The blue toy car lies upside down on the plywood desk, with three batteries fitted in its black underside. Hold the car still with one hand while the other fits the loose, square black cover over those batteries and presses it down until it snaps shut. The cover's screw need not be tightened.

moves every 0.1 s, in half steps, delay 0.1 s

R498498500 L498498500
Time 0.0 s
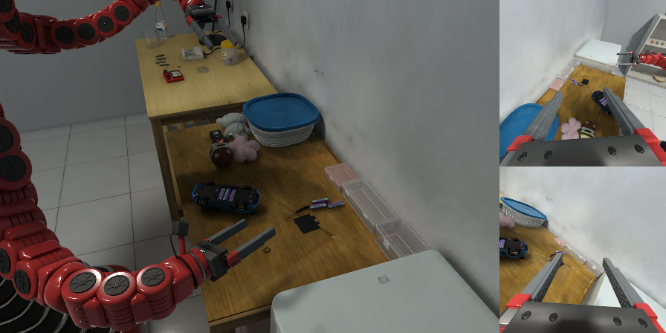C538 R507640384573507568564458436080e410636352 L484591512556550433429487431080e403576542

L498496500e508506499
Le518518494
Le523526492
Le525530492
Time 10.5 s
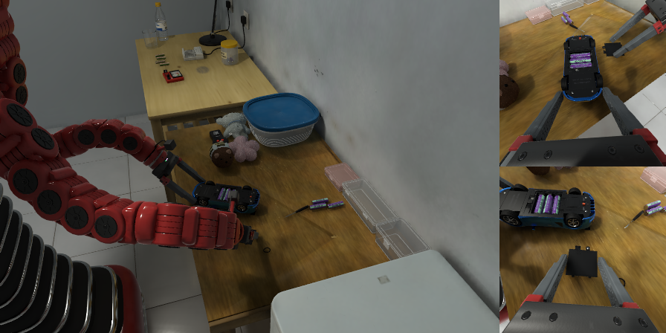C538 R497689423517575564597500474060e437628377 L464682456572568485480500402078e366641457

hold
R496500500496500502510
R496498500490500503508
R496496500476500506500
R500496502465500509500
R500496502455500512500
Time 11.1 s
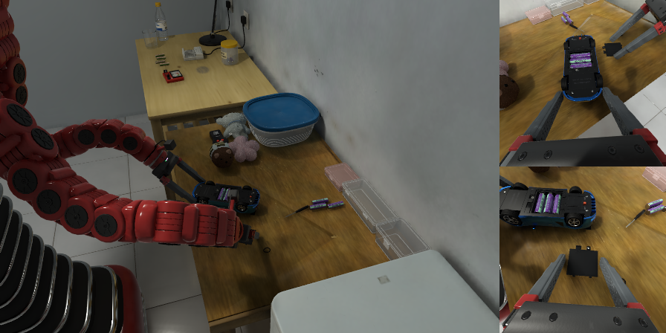C538 R497689423516578561597500474068e437627378 L464682456572568485480500402078e366641457

R500496504449500513500
R500498502447500513500
R498498502445500513500
R500500500445500513500
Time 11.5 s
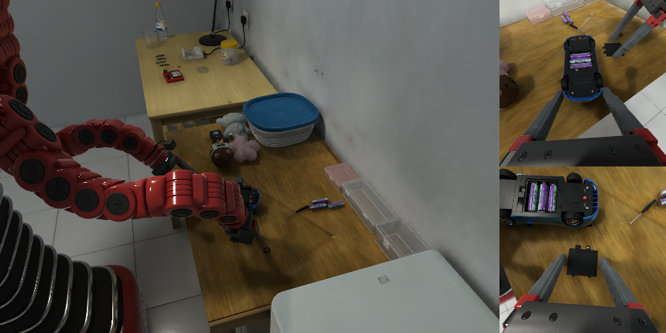C538 R497689423511591541597500474068e441621386 L464682456572568485480500402078e366641457

R500500500445500513500
R498502502451500512500
R496502502457500512500
R494504501
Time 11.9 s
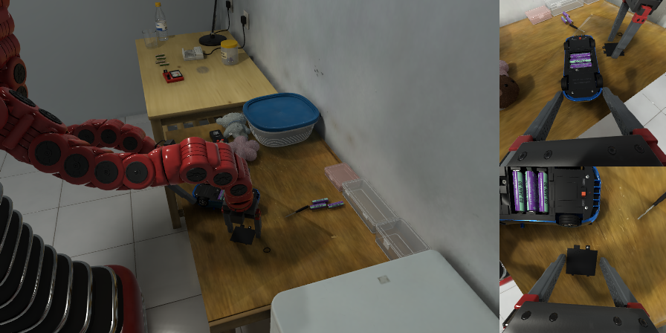C538 R498690423504599516597500474068e447614402 L464682456572568485480500402078e366641457

R494502501
R494502499490500501500
hold
R496502500498500500500
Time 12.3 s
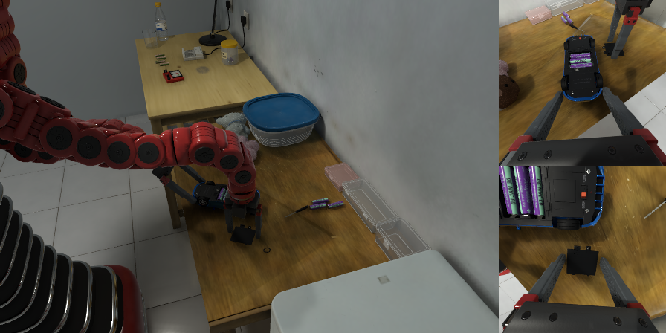C538 R497691423501600504596500474069e449611412 L464682456572568485480500402078e366641457

hold
hold
hold
R496500500500500500460
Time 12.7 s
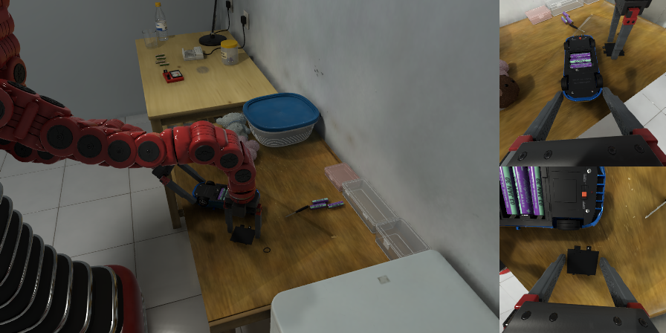C538 R497691423501600502596500474068e449611413 L464682456572568485480500402078e366641457

R496500500500500500460
R496500500500500500460
hold
R498500500500498500490
R498500500500500500490
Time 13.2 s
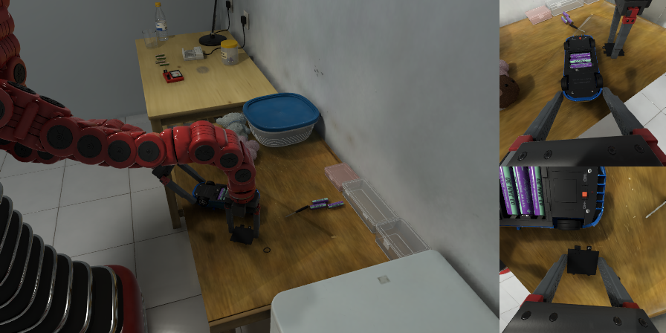C538 R497691423501600502596500474060e449611413 L464682456572568485480500402078e366641457

R498500498500500500490
hold
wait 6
R498482500500496500500
R498460500502492500500
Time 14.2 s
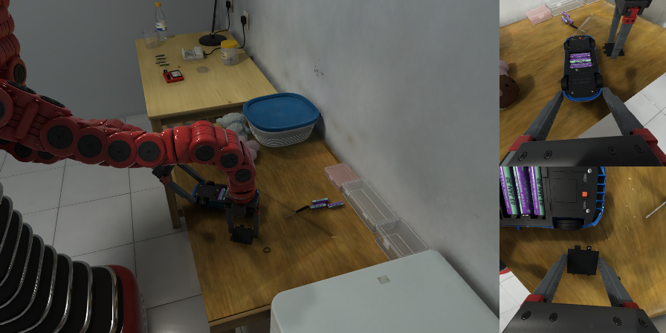C538 R497691423501600502596500474060e449611413 L464682456572568485480500402078e366641457

R498430500502482502500
R498406500504470504500e509448489
R494400503505460506500e512436499
R493404513507452505500e514438505
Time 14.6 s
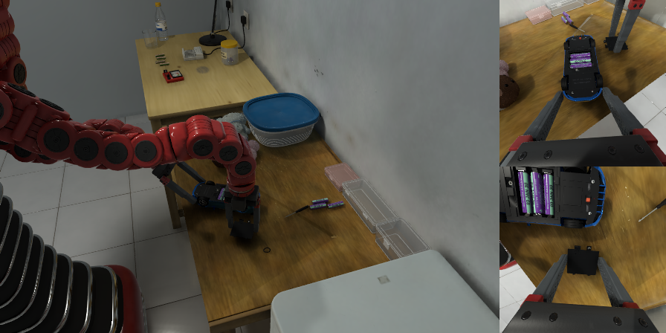C538 R497683423500600503598500480060e449609410 L464682456572568485480500402078e366641457

R486426521507448505500e513450515
R483450530507446505500e508464521
R477472538507446507500e506478528
R475484538505446506500e503484534
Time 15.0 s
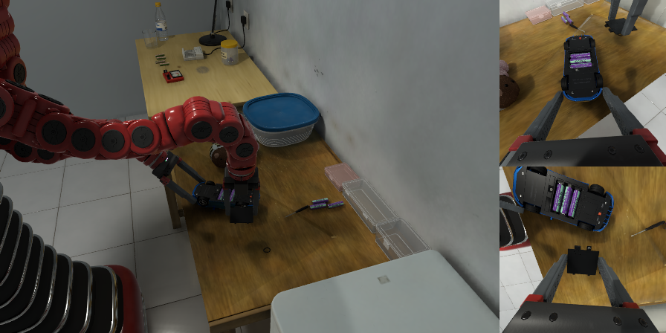C538 R496671426497600506600503505060e450601411 L464682456572568486480500402078e366641457

R473492541505446506500e505494532
R473494539505446506500e505494534
R475494538507446505500e505490536
R475494540507446505500e504488540
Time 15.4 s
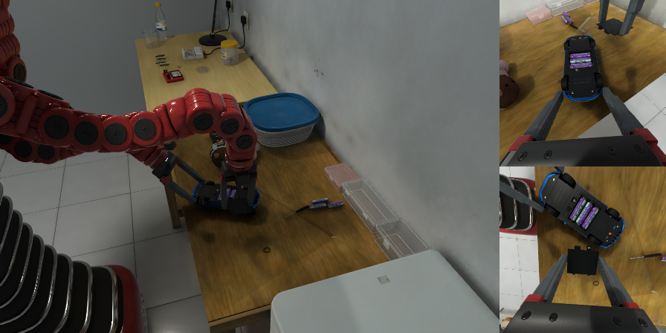C538 R493670431492599506594505533060e450599415 L464682456572568485480500402078e366641457

R475494540507446505500e502486542
R475494538505446506500e502486544
R475496538505446506500e502488544
R475496536505446506500e502486546
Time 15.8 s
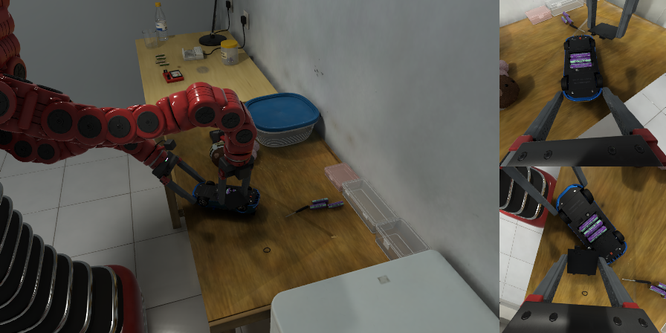C538 R489669437487599507581506558060e450597420 L464682456572568485480500402078e366641457

R475496538507446505500e500486544
R475494538507446505500e500484544
R473494539507446505500e500486544
R473494539505446506500e501494538
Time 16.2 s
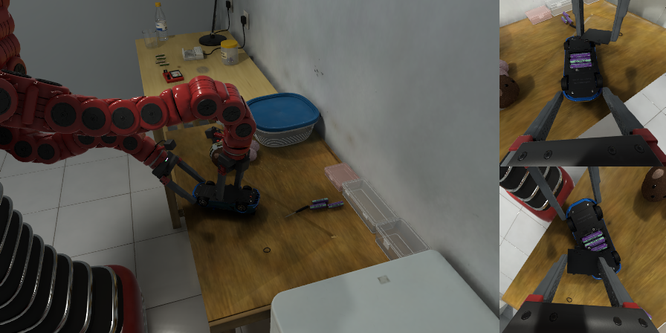C538 R486669443483598506562506578060e451595427 L464682456572568485480500402078e366641457

R475496536505446506500e501500532
R475496536505448506500e503500534
R477504534507454505500e503498534
R479512530504460504500e497502532
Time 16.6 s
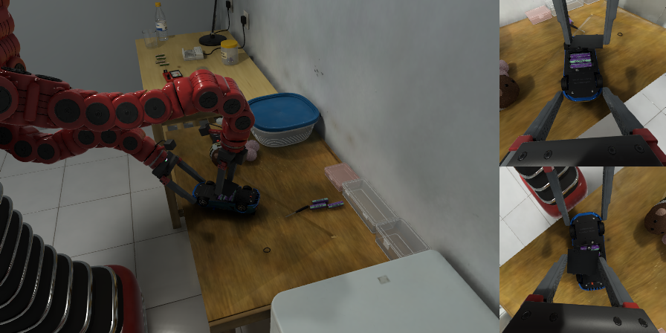C538 R483669449479598503538506592060e451595432 L464682456572568485480500402078e366641457

R484526522504472502500e500508526
R491534513
R495528507502492500500
hold
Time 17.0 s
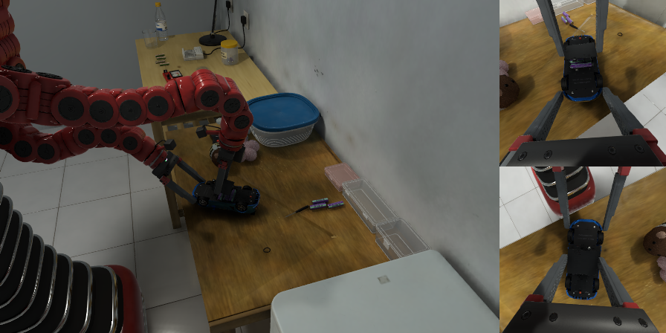C538 R480672453477597501521504598060e451595436 L464682456572568485480500402078e366641457

R498506498
hold
hold
hold
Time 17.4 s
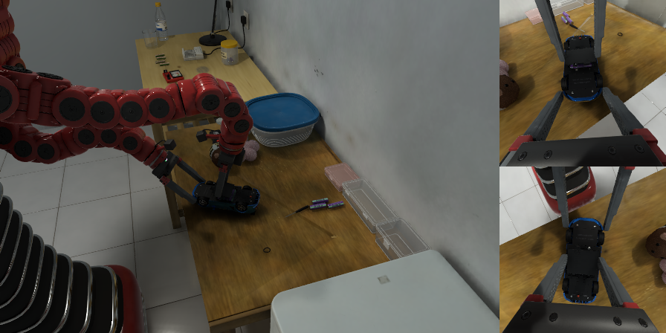C538 R480674453477597501520504598060e451597436 L464682456572568485480500402078e366641457

R498498500
hold
R500500500
R504506500
R506510499
R506512497
R508510497
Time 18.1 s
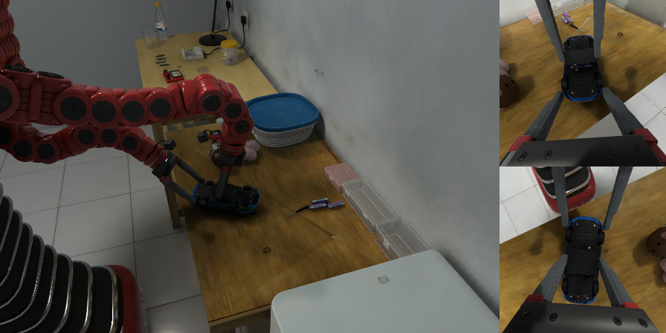C538 R481675453477597501520504598060e451596437 L464682456572568485480500402078e366641457

R506508497
R504504500
R502502500
R500500500504500500500
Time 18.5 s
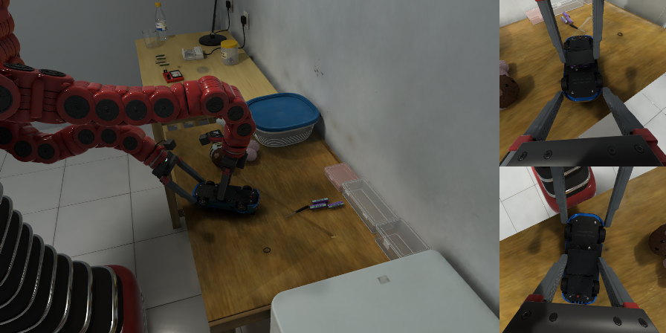C538 R482677453477597501520504598060e453596437 L464682456572568485480500402078e366641457

R500500500506500499500
R500500500
R500500500504500498500
R502500498502500496500
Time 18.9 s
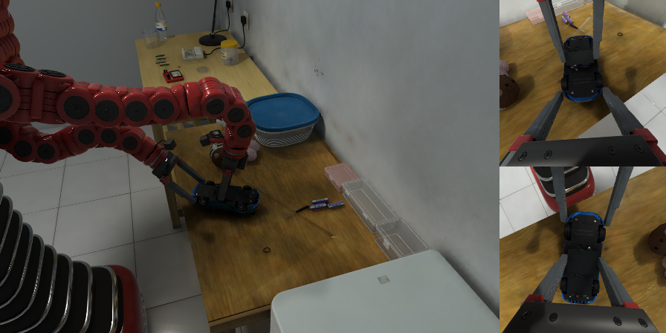C538 R482677453477597503520502598060e453596436 L464682456572568485480500402078e366641457

R502500498501500494500
R502502498499500490500
R500502498499500488500e473516494
R500502498497500488500
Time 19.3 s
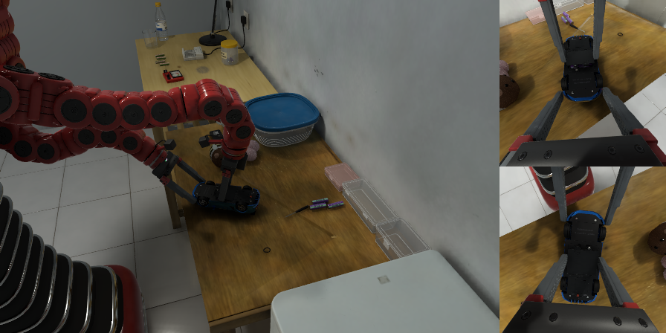C538 R483678453479598504520500598060e451598435 L464682456572568485480500402078e366641457

hold
hold
R498498500500500498500
hold
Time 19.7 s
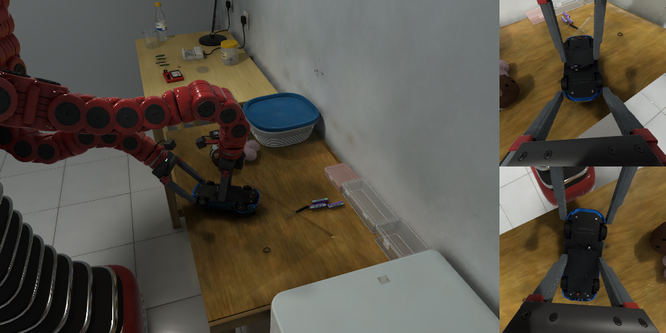C538 R483678452484599503520501598060e448600434 L464682456572568485480500402078e366641457

hold
R500498500
R500498500500500500510
R500498500500500500509
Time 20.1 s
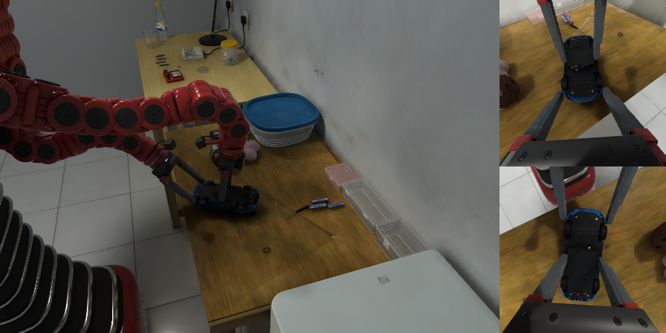C538 R483678452485599503520501598060e448600434 L464682456572568485480500402078e366641457

hold
hold
hold
hold
